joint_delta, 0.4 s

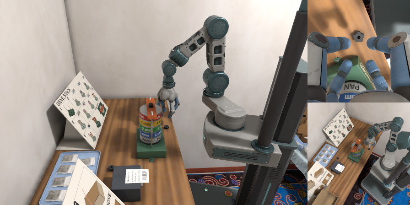R joints 61 -76 1 140 0 40 -109, 379 -81 908, -1 0 -100, -56 83 1, 46, tips 0 -33 157, 33 0 157, 0 32 158, -32 0 158. Torso joints 591. Base. Camera 264 956 1529, 16 -87 -47, -98 -19 2

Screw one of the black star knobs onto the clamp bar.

R597392647462503383458501t500500501i500500500m500500500r500500500 B500500500
